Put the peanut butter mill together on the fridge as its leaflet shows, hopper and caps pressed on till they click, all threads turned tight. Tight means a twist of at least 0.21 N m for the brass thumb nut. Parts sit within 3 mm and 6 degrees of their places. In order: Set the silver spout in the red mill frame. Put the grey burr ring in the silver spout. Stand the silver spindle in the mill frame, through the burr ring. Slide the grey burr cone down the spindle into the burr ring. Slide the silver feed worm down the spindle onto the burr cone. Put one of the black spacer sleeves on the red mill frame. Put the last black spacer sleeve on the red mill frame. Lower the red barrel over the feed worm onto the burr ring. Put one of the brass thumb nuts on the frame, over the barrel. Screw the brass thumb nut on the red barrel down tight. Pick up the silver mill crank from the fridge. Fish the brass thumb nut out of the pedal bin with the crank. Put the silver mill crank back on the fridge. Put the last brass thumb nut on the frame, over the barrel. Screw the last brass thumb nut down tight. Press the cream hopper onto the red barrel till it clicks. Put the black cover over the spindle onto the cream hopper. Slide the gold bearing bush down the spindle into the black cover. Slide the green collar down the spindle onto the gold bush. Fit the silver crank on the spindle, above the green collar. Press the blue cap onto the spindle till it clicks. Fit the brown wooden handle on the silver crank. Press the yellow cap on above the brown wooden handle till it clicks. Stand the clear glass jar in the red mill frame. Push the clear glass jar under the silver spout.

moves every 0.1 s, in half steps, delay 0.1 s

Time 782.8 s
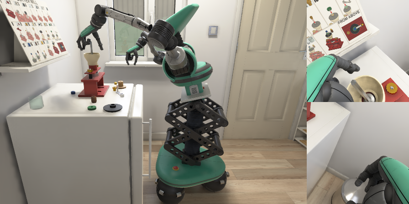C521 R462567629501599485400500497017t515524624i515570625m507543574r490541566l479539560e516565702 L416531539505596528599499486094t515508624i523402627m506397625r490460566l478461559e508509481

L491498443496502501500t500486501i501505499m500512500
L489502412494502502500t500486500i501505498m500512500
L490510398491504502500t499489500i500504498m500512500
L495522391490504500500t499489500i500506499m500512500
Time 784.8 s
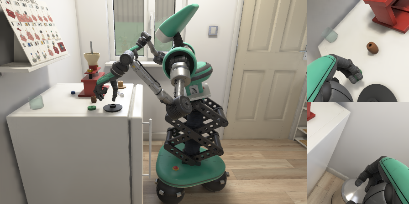C521 R462567629501599485400500497017t515524624i515570625m507543574r490541566l479539560e516565702 L451581472499600500597501477043t515482624i523424625m506424625r490460566l479461560e533591472

hold
L504496499
hold
hold
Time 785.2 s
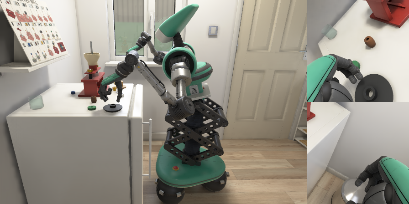C521 R462567629501599485400500497017t515524624i515570625m507543574r490541566l479539560e516565702 L454580471500600500597500477043t515482624i523424625m506424625r490460566l479461560e535591472

hold
L501512504t500498500i500502500m500503500
L501526507t500496499i500501500m500502499
L501536504t500489499i500504500m500505499r500500498l500499498
L501534502t500498500i500499500m500501500r499500500l501500500
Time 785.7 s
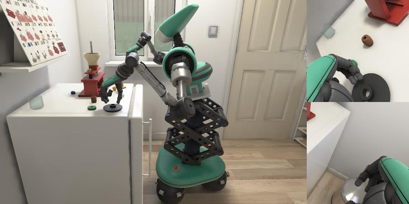C521 R462567629501599485400500497017t515524624i515570625m507543574r490541566l479539560e516565702 L454585472500600500597500477037t515478624i523426625m506426625r490460566l479461559e536593473

L500522500t500493499i500503500m500504500r500500499l500500499
Lt500505501i500499501m500499501r500500501l500500501
hold
Lt499506501
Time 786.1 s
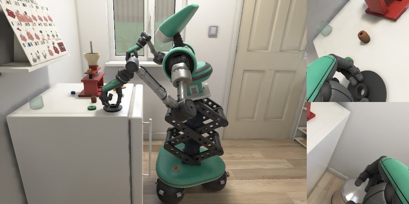C521 R462567629501599485400500497017t515524624i515570625m507543574r490541566l479539560e516565702 L454587472500600500597500477035t515477624i523426626m506427625r490460566l478461559e537595474

Lt499505501
Lt500496500i500506500m500505500
Lt500495500
Lt500494500i500507500m500506500
Lt500495500i500507500m500506500
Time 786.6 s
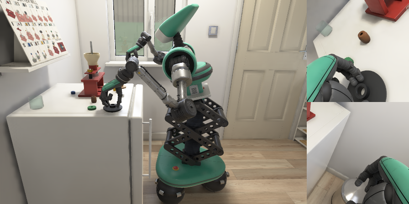C521 R462567629501599485400500497017t515524624i515570625m507543574r490541566l479539560e516565702 L454587472500600500597500477030t515477625i523431626m506431626r490460566l478461559e537595474

Lt500495500i500507500m500506500
Lt500494500i500502500m500506500
Lt500497500i500501499m500506500
Lt501494498i500505498m500502498
